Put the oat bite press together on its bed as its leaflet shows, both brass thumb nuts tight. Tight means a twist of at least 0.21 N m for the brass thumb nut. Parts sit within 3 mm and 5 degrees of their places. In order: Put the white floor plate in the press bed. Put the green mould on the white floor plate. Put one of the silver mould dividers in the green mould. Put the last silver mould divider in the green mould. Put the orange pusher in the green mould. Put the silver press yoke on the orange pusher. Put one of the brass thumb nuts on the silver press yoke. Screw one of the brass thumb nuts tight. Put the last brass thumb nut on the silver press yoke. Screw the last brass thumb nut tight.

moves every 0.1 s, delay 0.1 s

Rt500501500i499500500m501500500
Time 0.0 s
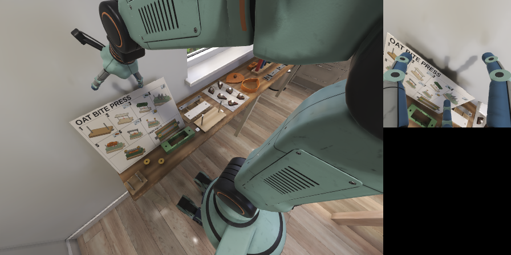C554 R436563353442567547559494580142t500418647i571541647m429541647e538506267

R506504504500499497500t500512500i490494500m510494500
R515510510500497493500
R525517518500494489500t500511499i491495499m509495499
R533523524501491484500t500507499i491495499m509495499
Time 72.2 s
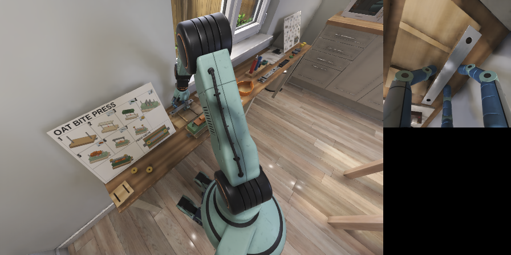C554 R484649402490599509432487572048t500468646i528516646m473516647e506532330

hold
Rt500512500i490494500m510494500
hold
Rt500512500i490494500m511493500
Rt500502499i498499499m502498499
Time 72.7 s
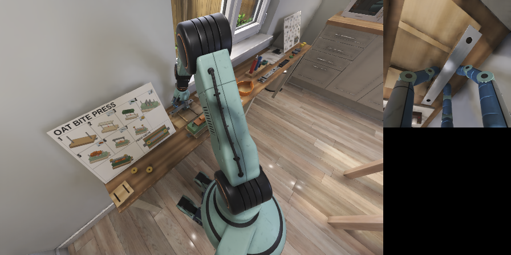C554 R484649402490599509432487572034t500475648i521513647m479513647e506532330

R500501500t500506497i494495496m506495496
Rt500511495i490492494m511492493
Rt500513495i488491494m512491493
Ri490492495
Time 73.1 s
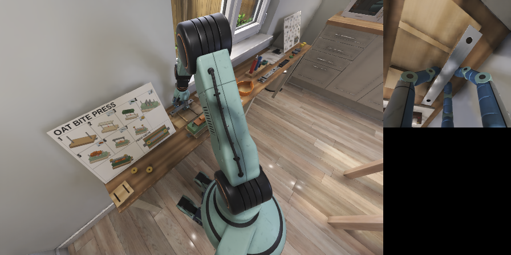C554 R484649401490599509432487572028t500475647i517512645m484512645e506532330

Rt500513494i494493496m505492496
Ri497493497m503492497
hold
R502493498
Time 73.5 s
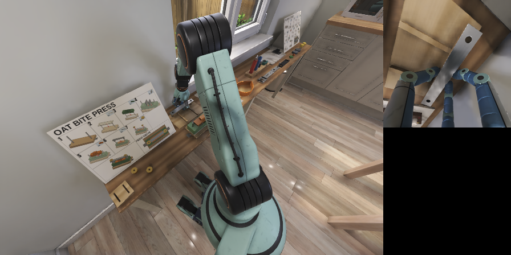C554 R484649401490599509432487572025t500475647i514511644m487512644e506532330

R506482495
R512470491499500499500t500512495i498492498m502491498
R518460486498500498500
R523456482497500497500
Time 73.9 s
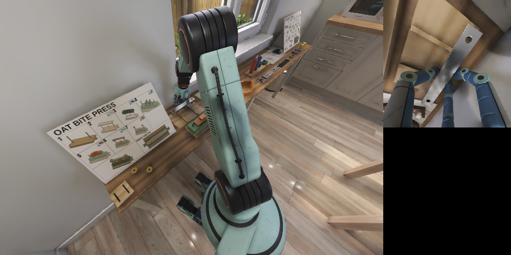C554 R488640399491599508432488572025t500474647i514511644m487511644e509525322

R526458478496500497500
R529463474496500497500
R532470470496500496500t500513495i499492498m502491498
R533479466496500496500
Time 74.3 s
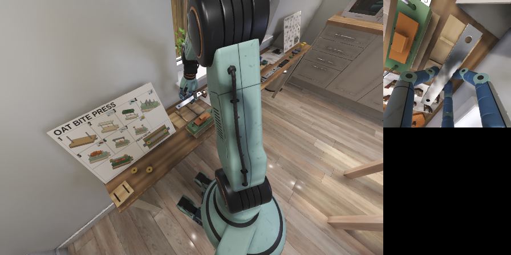C554 R500622388495600504431494573025t500474647i514511644m486511644e515516309

R534490464496500496500
R531499467497500497500
R523507475498500498500
R513509485498500498500i500492498m501491497
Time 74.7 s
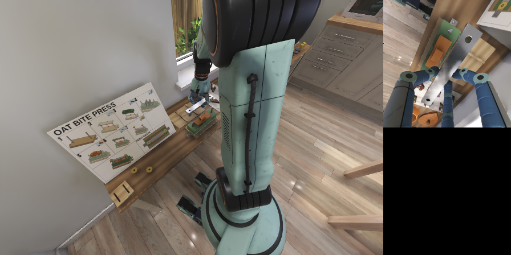C554 R513619374499600500431499573025t500474647i514511644m486511644e518512299

hold
hold
Rt500514494m500491498
hold
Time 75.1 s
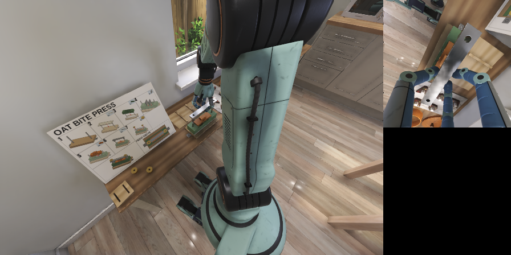C554 R515621371500600498431501573025t500474647i515510644m486511644e518512298

hold
R500501500i501492498m499491498
R500503500500501500500
R499505500501502500500
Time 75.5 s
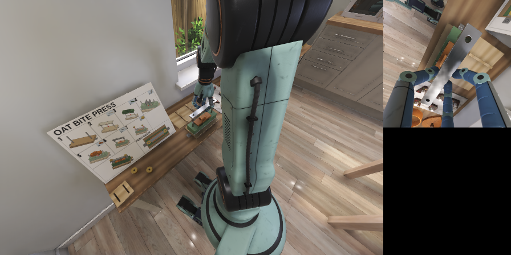C554 R515622371500600498431502573025t500473647i514510644m486510644e518512299

R499505501
R500505501
R500505500
R500505499
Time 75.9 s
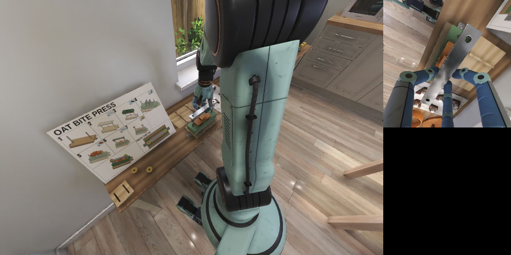C554 R515624372500600499433501574025t500473647i515510643m486510644e518512300

R500505499
R500505500
R500505500t500515494i502492500
R500504500
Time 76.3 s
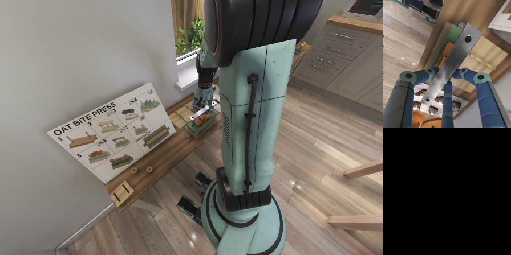C554 R515626371500600499433501574025t500473647i515510643m486510644e518513301

R500504500
R500505500
R500505500
R500505500
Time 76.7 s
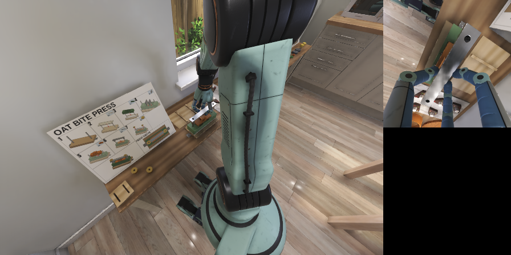C554 R515629371500600499433501574025t500473647i515510644m486510644e518513303

R500505500i500492498m499492499
R500505500
R500505500
R500505500
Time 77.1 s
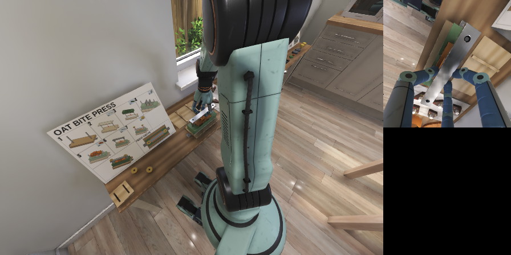C554 R515631371500600499433501574025t500473647i515510644m486510644e517514304

R500505500
R500505500
R500505500
R500505500
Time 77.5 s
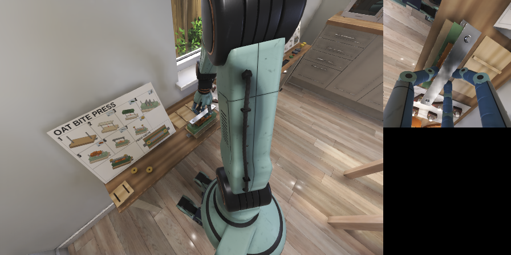C554 R515634371500600499433501574025t500473647i515510644m486510644e517514306

R500505500
R500505500
R500503500
hold
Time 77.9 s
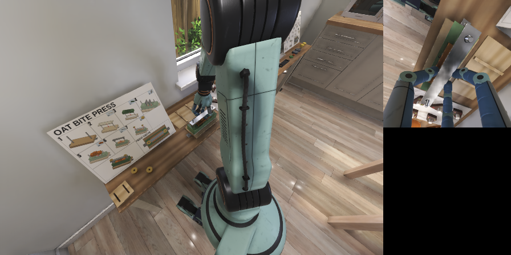C554 R515636371500600499433501574025t500473647i515510644m486510644e517515307

hold
Rt500512495i500496499m501496499
Rt500504499i500498500m500498500
R500499500t500499500i501500500m499500500
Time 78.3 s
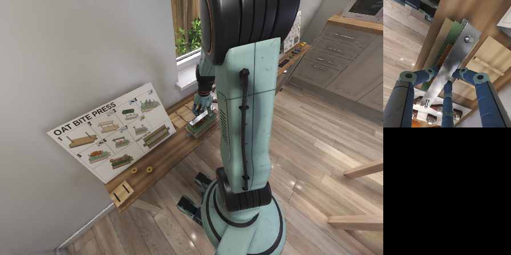C554 R515636371500600499433501574026t500473647i515511644m486511644e517515307

R500497500t500496500i503501500m497501500
R500493499t500495499i505502500m495502500
R500490499t500493499i512505501m487505501
R500492500t500497500i511505502m489504502
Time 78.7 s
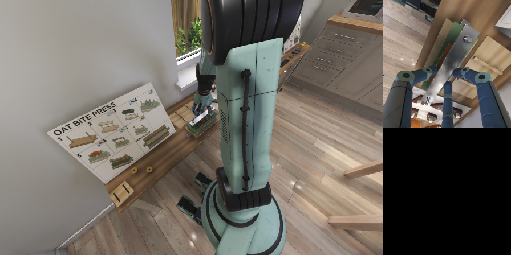C554 R515633371500600499433501574037t500467647i520513645m481513644e517514305

Rm491503502
Rt500502500
hold
R499499499t500505500i497498501m503498501
R496491496501496500500t500503499i497498499m504498499
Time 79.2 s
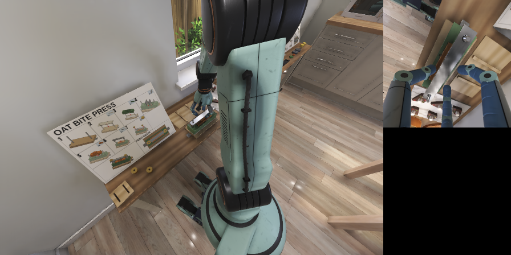C554 R515632371500600499433501574049t500467647i527516646m472516646e517514304

R492482490502491501500t500504500i497498500m503498500
R482481479504485501500t500504499i495497498m505497498
R472484469505479501500t500502500i499499500m500500501
R467489464506475501500t500503499i496497499m505497499
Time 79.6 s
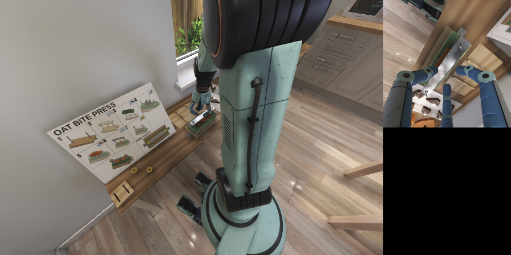C554 R509626365499600504421497561038t500472646i523514646m477513646e518510291

R467493463506473502500t500499501i502501501m499501501
R466496462506471502500
R466498462506470502500
R467499462506469502500
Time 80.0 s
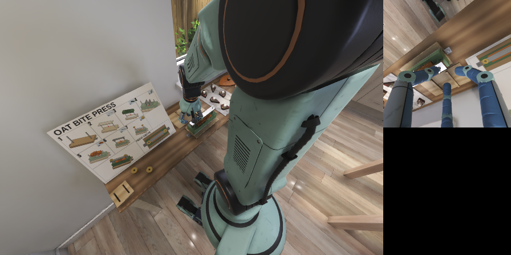C554 R494623349494599513403491523039t500472647i524514646m477513646e523507275

R467500462505468502500
R466502463503468501500m499500500
R465503463501468499500
R465504463500468497500
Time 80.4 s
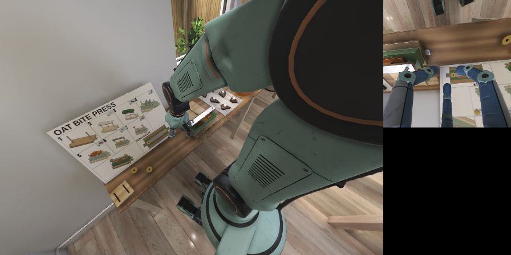C554 R479623333487598515404491475040t500472647i524514646m476514647e530506271

R465505463498468496500
R465508464497469495500
R466511464497470494500
R466515464497470494500
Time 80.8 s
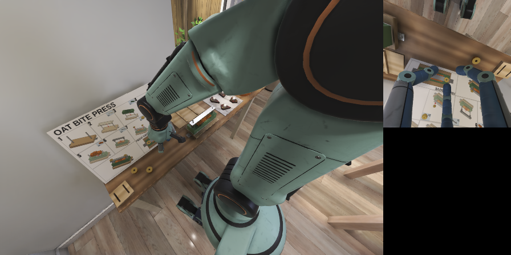C554 R464626316489599507425497433040t500472647i524514646m476514647e526507279

R467520466496472494500
R472528471496474495500
R477534476497477495500
R486532485498483497500
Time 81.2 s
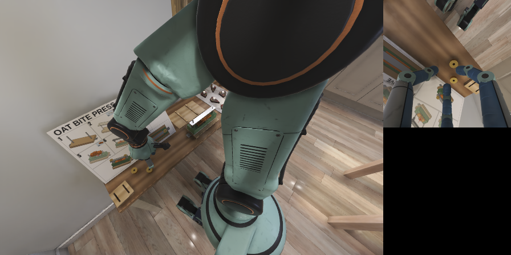C554 R452636303497600500458499409040t500472647i524514646m476514647e509511286

R493527493499489499500
R498514499
R500504500500499500500
hold
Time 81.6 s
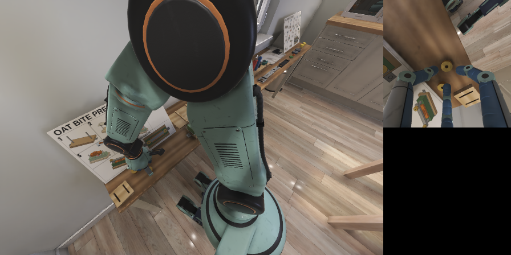C554 R449645300499600499471499404040t500472647i524514646m476514647e502514288

hold
hold
R501507501
R502514501
